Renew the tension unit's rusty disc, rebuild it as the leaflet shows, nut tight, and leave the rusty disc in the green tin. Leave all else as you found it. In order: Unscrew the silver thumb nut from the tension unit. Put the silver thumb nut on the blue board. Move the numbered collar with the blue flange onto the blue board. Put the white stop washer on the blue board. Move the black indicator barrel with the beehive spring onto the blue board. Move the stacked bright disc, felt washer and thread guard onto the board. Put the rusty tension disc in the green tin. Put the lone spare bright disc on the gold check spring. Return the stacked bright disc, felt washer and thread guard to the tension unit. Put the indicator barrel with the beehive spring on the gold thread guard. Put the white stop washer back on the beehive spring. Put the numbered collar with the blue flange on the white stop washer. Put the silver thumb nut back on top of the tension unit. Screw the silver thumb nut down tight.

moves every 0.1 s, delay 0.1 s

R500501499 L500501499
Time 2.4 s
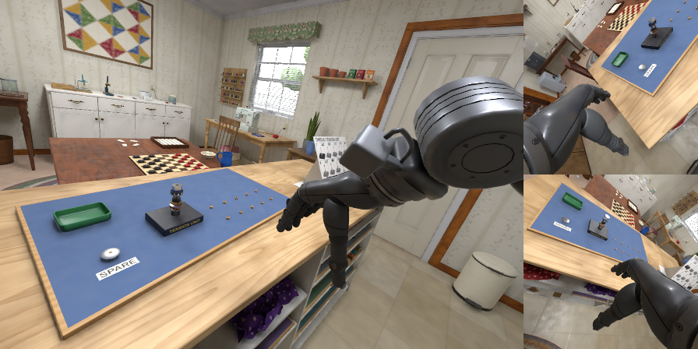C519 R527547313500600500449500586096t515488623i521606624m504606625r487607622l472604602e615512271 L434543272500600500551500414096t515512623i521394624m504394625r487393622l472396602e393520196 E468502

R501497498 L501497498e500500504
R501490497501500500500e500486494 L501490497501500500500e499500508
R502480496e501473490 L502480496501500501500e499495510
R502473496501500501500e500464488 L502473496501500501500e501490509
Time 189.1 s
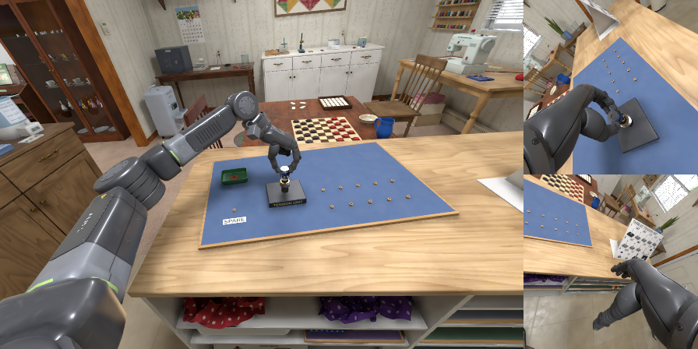C536 R603548267500600500551500586096t515488623i521606624m504606625r487607622l472604602e601503164 L510592380499600500405499469023t515472624i524434625m507433625r490458556l478458551e425562327 E531529

L502499497501447499500m500498500r500500501l500500501e499492500
L501500497501446499500t500502501r500501504l500502504
L501499498500446500500i500499500l500501503
L501500498500446500500t500495500i500505500m500505500r500501509l501502507
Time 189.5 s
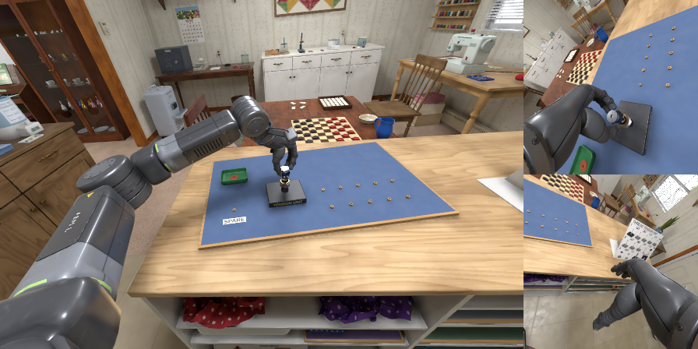C536 R603548267500600500551500586096t515488623i521606624m504606625r487607622l472604602e601503164 L510592380500600500447500415029t515475624i524431625m507431625r490459559l478459553e426559328 E531529

L502500499500445500500r500501507
L501501498500449500500t500498500i500502500m500502500e545495509
L501500498500456501500t500495499i499502499m500502499r500500501
L500500498500469501500t501488497i499504499m499504498r500500497l500500498
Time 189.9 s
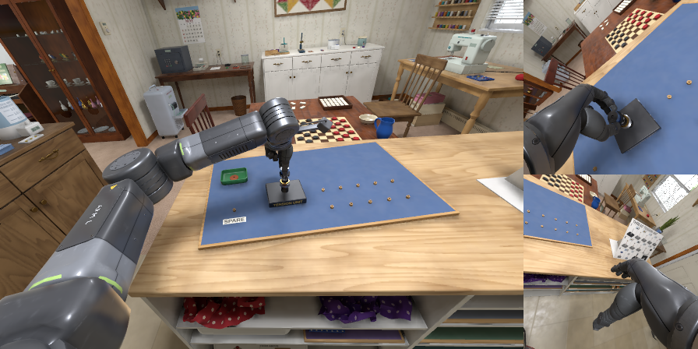C536 R603548267500600500551500586096t515488623i521606624m504606625r487607622l472604602e601503164 L510592380501600500514500401022t515472624i524435625m507434625r490460566l479461559e439558331 E531529

L501501498500483501500t502482495i499508498m499507497
L500501498t503482495r500500497l501500497
Li499507498m500506498r500500497
Lt503486496m500505499r500500497l501499498
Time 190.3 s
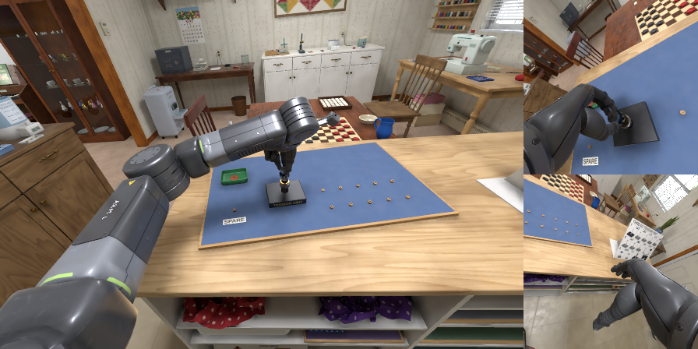C536 R603548267500600500551500586096t515488623i521606624m504606625r487607622l472604602e601503164 L510592380500600501535501406017t513469624i524437625m506437624r490460563l479461556e444558331 E531529

L500501499499502500500t503489497i499505499m500503499r500500497l500500498
L500501499499511500500t503491498i499504499m500502500r500500497l500500498
L500501499499523500500t503493498i499503499m500501499l500500498
L500501498500538500500t502494498i500502499m501500500r499499498l500499498
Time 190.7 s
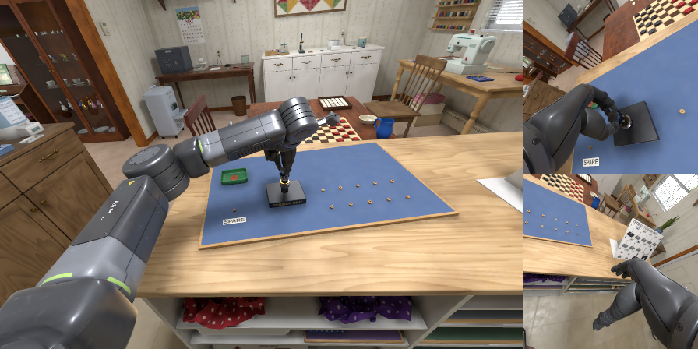C536 R603548267500600500551500586096t515488623i521606624m504606625r487607622l472604602e601503164 L510592380500600500527500404018t514470624i524436625m506437625r491460559l479460554e440558331 E531529

L500501498500548500500t501495499l500499499e466503494
L500501498500553500500t500494499r499498500l500499500
L500501498500554500500t500490498i499505499m500502500r500498500
L500501498500553499500t501489497m499503499r500498499l500499499
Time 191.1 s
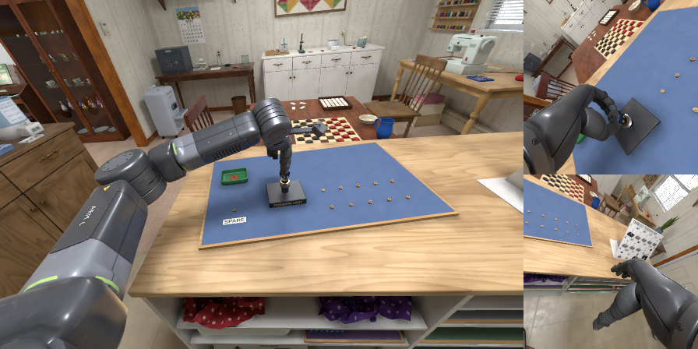C536 R603548267500600500551500586096t515488623i521606624m504606625r487607622l472604602e601503164 L510592380499600500465500406019t515470624i524436625m507436625r490459558l478459553e427559328 E531529

L500501498500552499500t501491498r500499498
L500501498500552499500t501493498i499504499m500503499
L500501499500552500500t501494498m500502499
L500501499500552500500m500501500
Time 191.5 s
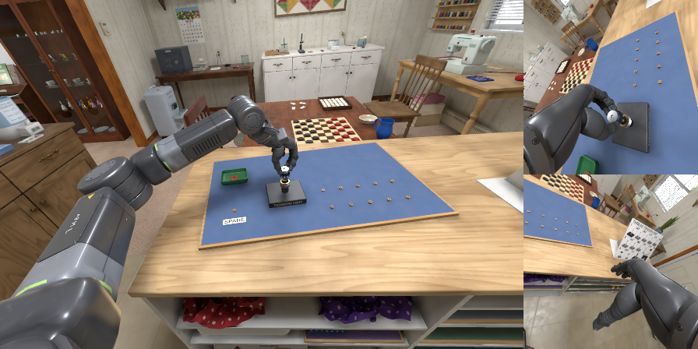C536 R603548267500600500551500586096t515488623i521606624m504606625r487607622l472604602e601503164 L510592380500600500413500452018t514470624i523436625m506437625r490458557l478458552e425562327 E531529

L500501498500553500500r500500501e540500511
L500501497500549500500t500491498i500506499m500502500
L500500497501541500500m500503499r500499500
L500500497501518500500t500496499i500503499m500501499r500500499
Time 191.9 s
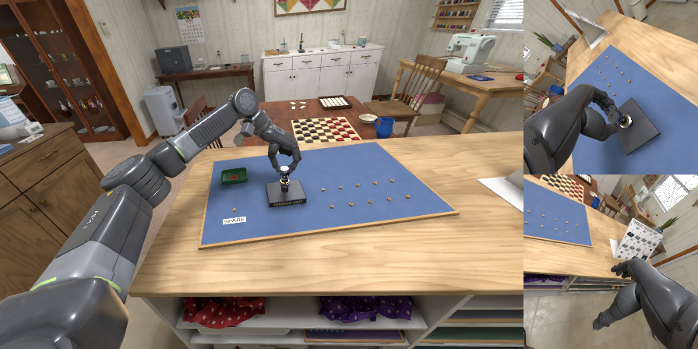C536 R603548267500600500551500586096t515488623i521606624m504606625r487607622l472604602e601503164 L510591380500600500401500516018t515469624i524436625m506437625r490458557l478458552e437561330 E531529

L500501497500492500500t500501500i499499500m500499500
L500501497500468500500i499498500m500498500
L500500498500455500500t501502500i499498500m500498500
L500500498501449500500t501502500i500497500m500497500e472496493
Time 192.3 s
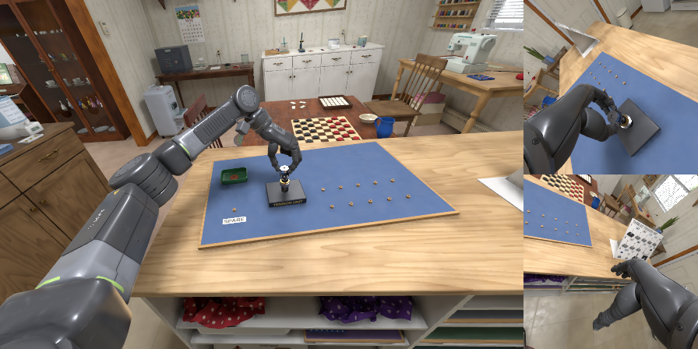C536 R603548267500600500551500586096t515488623i521606624m504606625r487607622l472604602e601503164 L510592380500600500400500501022t514471624i523434625m506435625r490458556l478458551e430562329 E531529

L500500498501448500500t501503500i500496500m500497500
L501499497500449500500
L501500497500448499500t500502500i500499500m500498500r500502503l500501503
L501500498500447499500t500502500r500502506
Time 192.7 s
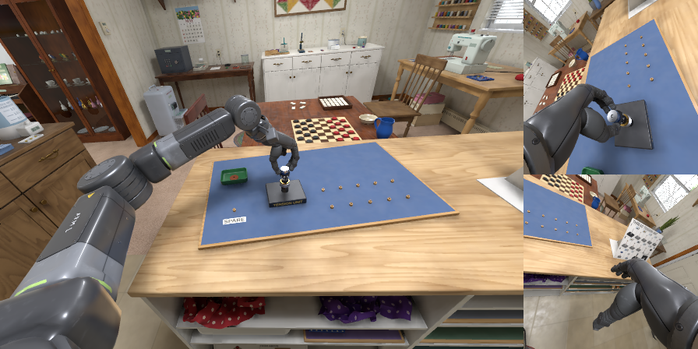C536 R603548267500600500551500586096t515488623i521606624m504606625r487607622l472604602e601503164 L510592380499600500422499437028t515474624i523430625m506432625r490458557l478458551e423560327 E531529

L501500498500446500500t500499500i501500500r500501506l501502507
L502500498500446500500t500495500i501505500m500504500r500500507l501502506e535493510
L502500498500446500500t500495500
L501500498501451501500t500496500i500505500
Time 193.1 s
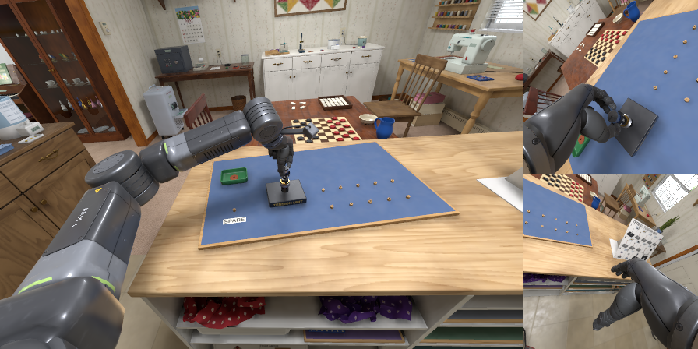C536 R603548267500600500551500586096t515488623i521606624m504606625r487607622l472604602e601503164 L510592380501600500483500402024t515472624i524433625m506433625r490460565l479461559e432557329 E531529

L501500498500459501500t500501500i500505500m500504500
L501500498500473501500m500504501
L500500498499486501500t500499500i500501500m500499500
Lt501490498i499503499m500502499r500500498l500499499
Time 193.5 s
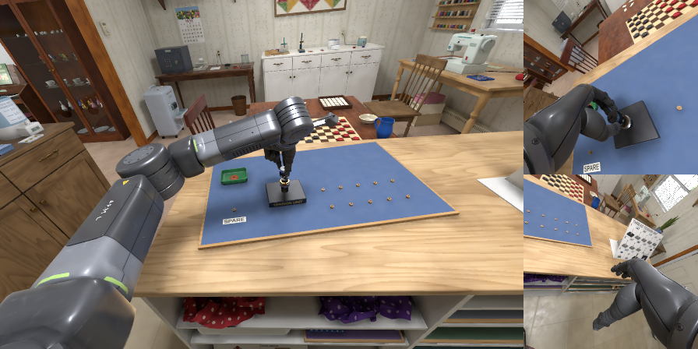C536 R603548267500600500551500586096t515488623i521606624m504606625r487607622l472604602e601503164 L510591380500600501531501405021t515473624i524438626m506436626r490459566l479461560e443557331 E531529

Lt502483495i498506497m500506496r500500497l501500497
Lt501486496m500506497l501500497
L500500498500503500500t501485495i498508497m500507497r500500497l501500497
L500500498500514500500t501482494i498510497m500508497r500500497l501500497e491499499
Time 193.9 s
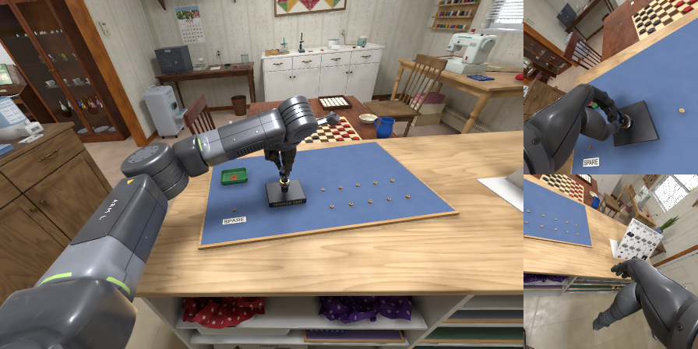C536 R603548267500600500551500586096t515488623i521606624m504606625r487607622l472604602e601503164 L510592379500600500532500405017t515469624i524437625m506436624r490460563l479461557e443557331 E531529

L499500498500527500500t502481494i499511497m500509497r500500497
L499500498500541500500r500500497l500500498
L499500498500550499500t501480493i498511496m500509496r500500497l500500498
L500500498500554499500t501477491i497512495m500511495e468505492
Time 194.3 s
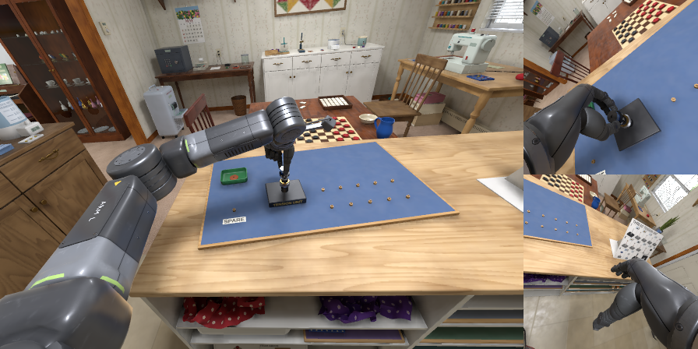C536 R603548267500600500551500586096t515488623i521606624m504606625r487607622l472604602e601503164 L510592379499600500493500400016t516469624i525438625m506437625r490460560l479461554e431558329 E531529

L500500498500555499500t501475490i497514495r500499498l500499498
L500500498500554500500t501474490m500512495
L500500498500553499500t500473489i498515495r499499498
L500500499500553499500t500474489r499499499l500499499
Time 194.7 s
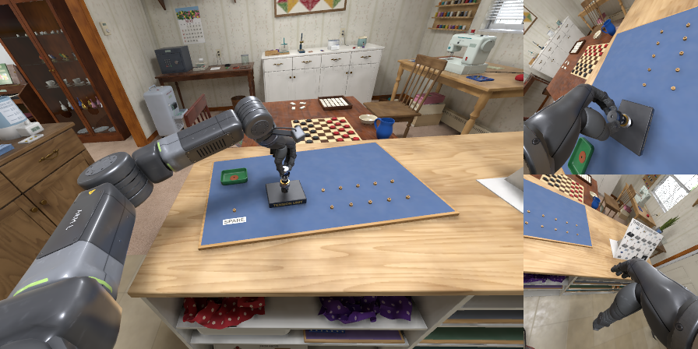C536 R603548267500600500551500586096t515488623i521606624m504606625r487607622l472604602e601503164 L510592380499600500429499430016t517468624i524438625m506437624r491459557l479460552e424560327 E531529

L500500499500553499500t499476490i498514495
L500500498500547499500
L500500498500538499500t496478491i498513495m499510496r500498499l500499500
L500500497500524499500t494478492m499509497
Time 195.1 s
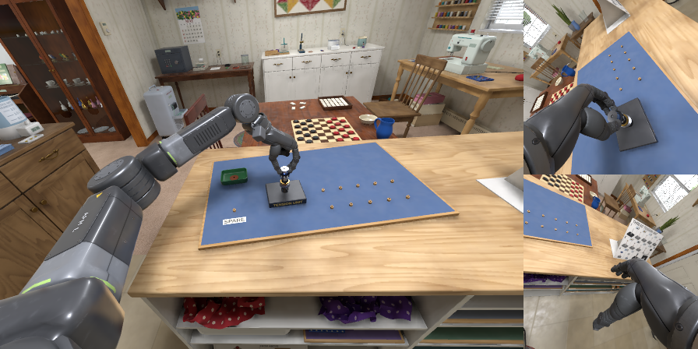C536 R603548267500600500551500586096t515488623i521606624m504606625r487607622l472604602e601503164 L510592380500600500401500488015t520468624i524438625m506438624r490458557l478459551e430562329 E531529

Lt493479492i498513496m500508497
Li498512496
L500500498t492480492
hold
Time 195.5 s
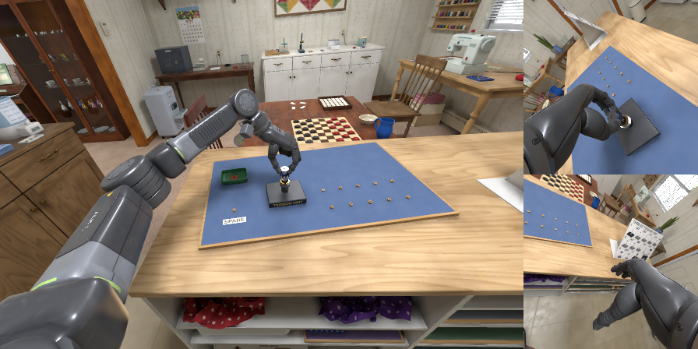C536 R603548267500600500551500586096t515488623i521606624m504606625r487607622l472604602e601503164 L510592380500600500400500503015t520468624i524437625m506438624r490457556l478458551e432562329 E531529

L500500498500504500500t491481493i498511496m500507497
L500500498500512500500
L500500498501519500500e527494506
L500500498501522500500
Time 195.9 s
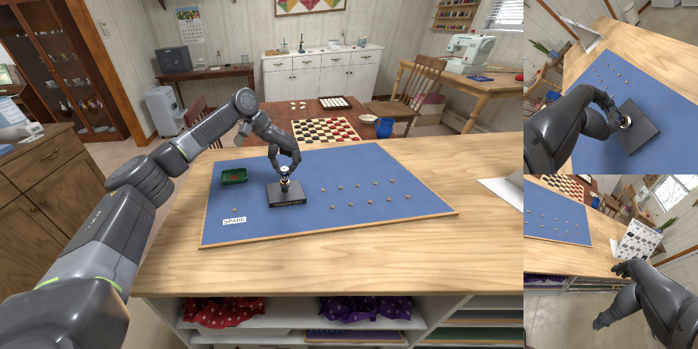C536 R603548267500600500551500586096t515488623i521606624m504606625r487607622l472604602e601503164 L510592380500600500401500515016t519468624i524438625m506437624r490457556l478458551e435562330 E531529

L500500498501519500500t491479491i498512496m500508496
L500500498500511500500t491478491m500509496
Lt491477491i498513496
Lt491476490m500511496
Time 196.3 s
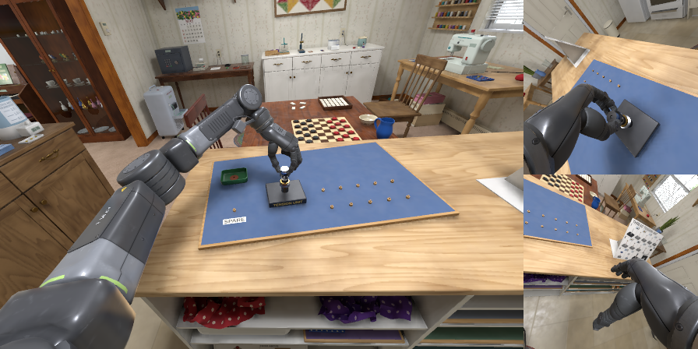C536 R603548267500600500551500586096t515488623i521606624m504606625r487607622l472604602e601503164 L510592380500600500405500532015t519468624i524438625m506437624r490457556l478458551e440561331 E531529

Li498513495
Lt495481493i498510497m500509497
Lt497493498i499503499m500504499
L501500499501499500500t500501500i500499500m500500499
Lt499501500i500498500m500499500
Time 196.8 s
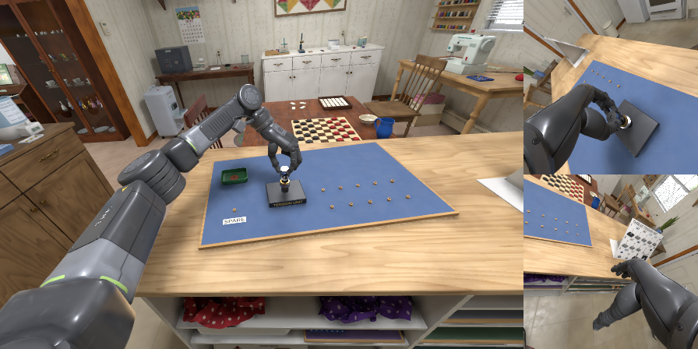C536 R603548267500600500551500586096t515488623i521606624m504606625r487607622l472604602e601503164 L510592380500600500405500531017t520469624i524437625m506437625r490457556l478458551e440561331 E531529

L500499499500498500500t499499500i500501500m500500499
L500492498t498499500i499500500m500499500
L500484498t498501500i499499500m500498500
L500476497501499500500t497508499i499491499m500491500r500502502l500501502
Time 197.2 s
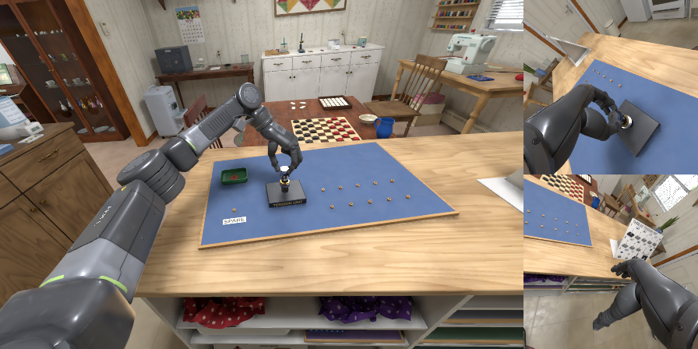C536 R603548267500600500551500586096t515488623i521606624m504606625r487607622l472604602e601503164 L510589380500600500405501530020t519470624i524436625m506435624r490457556l478458551e440559331 E531529

L499472496t497504500i500496500m501497501r500502503l500502504
L497470492500496501500t497507500i500493500m501494500r500502506l501503504
L496469489500492501500i500497500m500497500r500501505l501501505
L494468485500489500500t499509500i500492500m500491500
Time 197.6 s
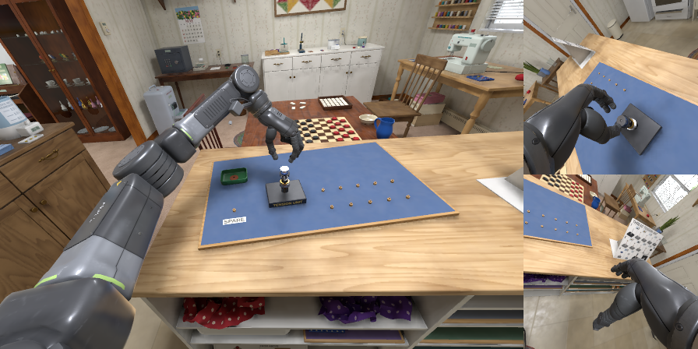C536 R603548267500600500551500586096t515488623i521606624m504606625r487607622l472604602e601503164 L509578378500600500403500525035t516478624i524428625m506428625r490459562l479461556e439555331 E531529

L493467482500487500500t499503500i500498500m500497500r500500502l500499503e486486497
L493470483500488500500t499506500i500494500m500494500r500500502l500500502
L495475486500490500500t500508500i500492500m500493500r500500502
L497485491500494500500i500493500r500500502
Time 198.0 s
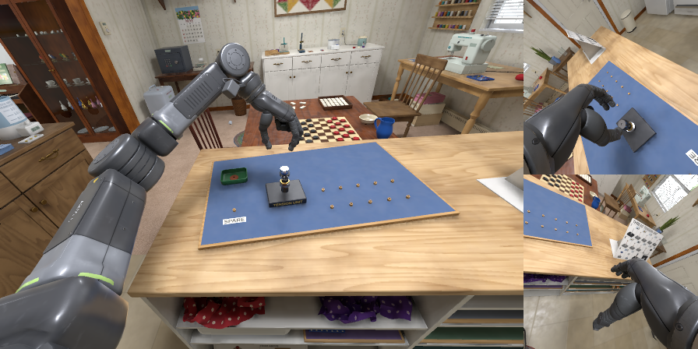C536 R603548267500600500551500586096t515488623i521606624m504606625r487607622l472604602e601503164 L507566373500600500400500509050t515485624i524421625m506420625r490459564l478461559e431550329 E531529

hold
hold
hold
hold
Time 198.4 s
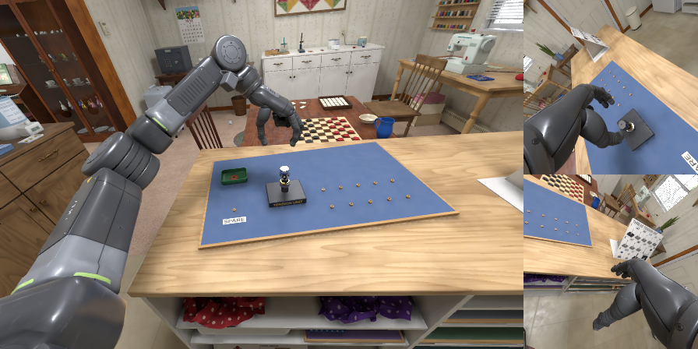C536 R603548267500600500551500586096t515488623i521606624m504606625r487607622l472604602e601503164 L506564372500600500400500507058t515490624i524417625m506416625r490459565l478461559e431550329 E531529

hold
hold
hold
hold
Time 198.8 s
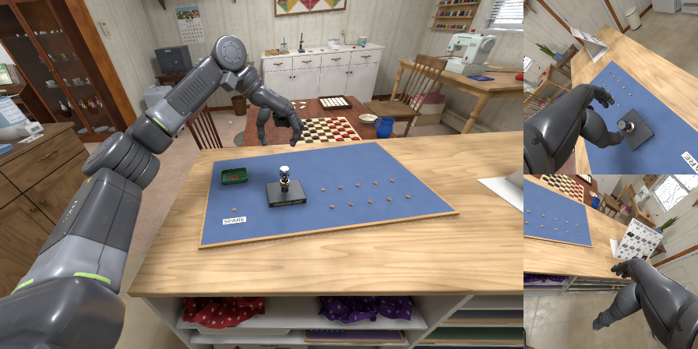C536 R603548267500600500551500586096t515488623i521606624m504606625r487607622l472604602e601503164 L506564372500600500400500507058t515490624i524417625m506416625r490459565l478461559e431550329 E531529

hold
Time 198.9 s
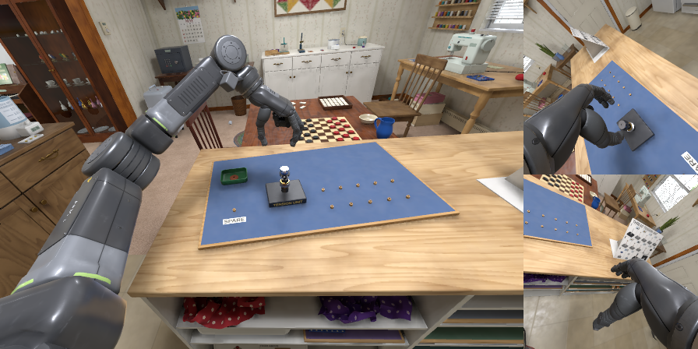C536 R603548267500600500551500586096t515488623i521606624m504606625r487607622l472604602e601503164 L506564372500600500400500507058t515490624i524417625m506416625r490459565l478461559e431550329 E531529

L500500497
done
